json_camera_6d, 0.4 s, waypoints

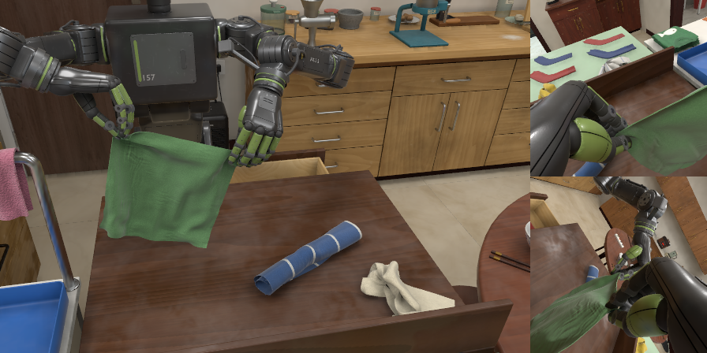R -256 -82 841, 37 84 40, 83 -49 27, 0, tips 13 42 124, 22 50 125, 3 50 126, -13 47 121, -27 49 109. L -55 -36 907, -41 83 37, -13 -45 88, 0, tips 15 -37 125, 22 -49 125, 4 -48 126, -13 -47 122, -28 -49 109. Base. Camera 1496, 1 -84 -54
{"right": {"position": [-0.256, -0.082, 0.841], "rotation": [-0.422, -0.228, 0.878, 0.827, -0.492, 0.270], "gripper": 0.000, "thumb": [0.013, 0.042, 0.124], "index": [0.022, 0.050, 0.125], "middle": [0.003, 0.050, 0.126], "ring": [-0.013, 0.047, 0.121], "little": [-0.027, 0.049, 0.109]}, "left": {"position": [-0.055, -0.036, 0.907], "rotation": [-0.901, -0.315, -0.298, -0.133, -0.454, 0.881], "gripper": 0.000, "thumb": [0.015, -0.037, 0.125], "index": [0.022, -0.049, 0.125], "middle": [0.004, -0.048, 0.126], "ring": [-0.013, -0.047, 0.122], "little": [-0.028, -0.049, 0.109]}, "base": [0.000, 0.000, 0.000]}

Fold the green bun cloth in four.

{"right": {"position": [-0.258, -0.065, 0.840], "rotation": [-0.390, -0.215, 0.895, 0.816, -0.531, 0.228], "gripper": 0.000, "thumb": [0.016, 0.054, 0.121], "index": [0.021, 0.042, 0.122], "middle": [0.004, 0.046, 0.124], "ring": [-0.013, 0.048, 0.121], "little": [-0.028, 0.050, 0.109]}, "left": {"position": [-0.045, -0.060, 0.890], "rotation": [-0.942, -0.190, -0.278, -0.176, -0.428, 0.886], "gripper": 0.000, "thumb": [0.016, -0.052, 0.121], "index": [0.020, -0.041, 0.123], "middle": [0.004, -0.044, 0.124], "ring": [-0.013, -0.047, 0.122], "little": [-0.027, -0.050, 0.109]}, "base": [0.000, 0.000, 0.000]}
